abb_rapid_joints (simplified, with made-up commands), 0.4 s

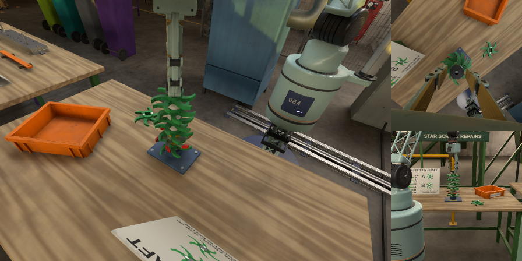R joints 25 34 97 0 49 -156, 742 -327 1085, 0 0 -100, -75 -66 0, 63. Torso joints 151. Base. Camera 1098 -48 1320, -65 -36 -68, -54 84 8
MoveAbsJ [24.7,33.5,97.1,-0.1,49.2,-155.6], v10, fine, tool0;
g_MoveTo 63.0;
Set_torso [150.5];
Set_base [0.0,0.0,0.0];

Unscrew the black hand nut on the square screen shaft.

MoveAbsJ [24.6,33.5,96.9,-0.2,49.5,-120.6], v10, fine, tool0;
Set_base [0.0,0.1,0.0];
